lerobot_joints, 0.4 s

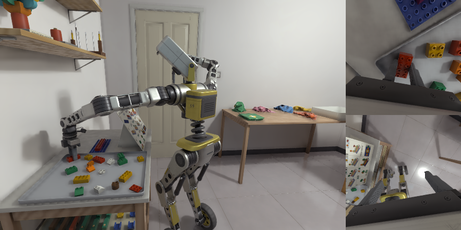R joints 148 46 -112 103 -47 103 -125, 345 -205 429, 0 0 -100, 0 -100 0, 110. L joints 56 83 -81 64 -82 66 -99, 338 628 23, 0 0 -100, -98 -21 0, 30. Torso joints 382. Base. Camera -688 777 503, 72 -64 -25, -66 -75 1
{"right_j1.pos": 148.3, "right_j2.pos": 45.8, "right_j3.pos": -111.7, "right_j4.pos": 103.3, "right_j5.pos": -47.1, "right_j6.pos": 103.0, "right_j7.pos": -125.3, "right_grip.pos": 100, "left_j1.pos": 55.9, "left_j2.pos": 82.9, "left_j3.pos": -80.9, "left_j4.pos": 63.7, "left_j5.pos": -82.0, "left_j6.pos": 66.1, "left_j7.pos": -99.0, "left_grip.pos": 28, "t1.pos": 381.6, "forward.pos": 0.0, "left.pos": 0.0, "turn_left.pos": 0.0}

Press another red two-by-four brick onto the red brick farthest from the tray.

{"right_j1.pos": 148.3, "right_j2.pos": 45.8, "right_j3.pos": -111.7, "right_j4.pos": 103.3, "right_j5.pos": -47.2, "right_j6.pos": 103.0, "right_j7.pos": -125.4, "right_grip.pos": 100, "left_j1.pos": 58.6, "left_j2.pos": 85.2, "left_j3.pos": -78.7, "left_j4.pos": 67.7, "left_j5.pos": -84.3, "left_j6.pos": 70.7, "left_j7.pos": -95.1, "left_grip.pos": 0, "t1.pos": 381.6, "forward.pos": 0.0, "left.pos": 0.0, "turn_left.pos": 0.0}
